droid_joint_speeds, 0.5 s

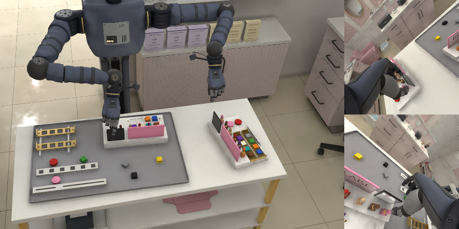R joints 88 26 -102 113 -136 91 -85, 518 -75 141, 3 -15 -99, 99 -12 5, 48, tips 15 3 125, 15 90 125, 6 43 74, -10 40 66, -21 39 60. L joints 89 92 -92 122 70 -54 31, 460 390 197, 1 0 -100, -100 10 -1, 21, tips 15 -22 124, 15 -72 125, 6 -44 74, -10 -40 66, -21 -39 60. Torso joints 757. Base. Camera 1764 -155 1468, -68 19 -71, 22 97 5

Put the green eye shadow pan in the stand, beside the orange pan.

[-0.02, 0.17, 0.07, -0.12, 0.08, 0.15, 0.28, 0.72, 0.000, 0.020, 0.001, 0.000, -0.024, 0.001, 0.000, 0.000, 0.000, 0.000, 0.000, 0.000, 0.000, 0.000, 0.000, 0.00, 0.00, 0.00, 0.00, 0.00, 0.00, 0.00, 0.78, 0.000, 0.000, 0.000, 0.000, 0.000, 0.000, 0.000, 0.000, 0.000, 0.000, 0.000, 0.000, 0.000, 0.000, 0.000, 0.000, 0.000, 0.000, 0.000]
